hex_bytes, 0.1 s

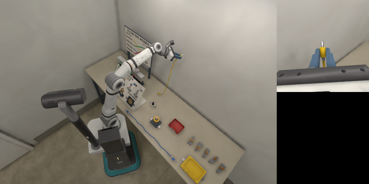R 321 754 864, 88 46 13, 15 0 -99, 14. Base. Camera 2195, 1 82 57, 100 -1 0

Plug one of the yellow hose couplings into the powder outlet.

75C70E7598837C47B2FFA800800800
